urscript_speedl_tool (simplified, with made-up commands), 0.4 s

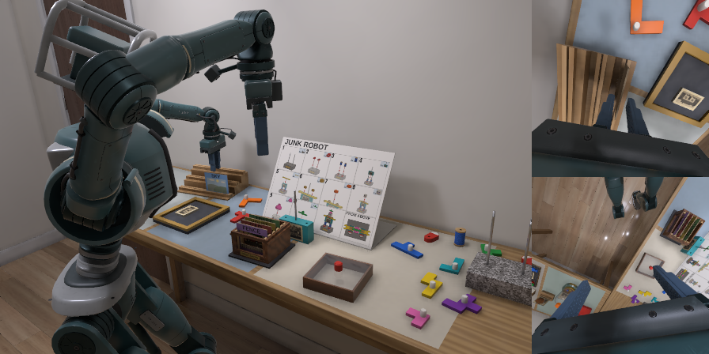R -24 230 827, 0 100 0, -6 0 100, 110. L -236 556 1639, 0 100 0, -48 0 -88, 22. Base. Camera 682, -2 35 94, 100 6 0

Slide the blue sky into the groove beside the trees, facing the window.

right: speedl(in_tool([0.000, 0.000, 0.000, 0.00, 0.00, 0.00]), a=5)
right: rq_move(0)
left: speedl(in_tool([-0.001, 0.001, 0.013, 0.00, 0.00, 0.00]), a=5)
left: rq_move(205)
set_base([0.000, 0.000, 0.000])
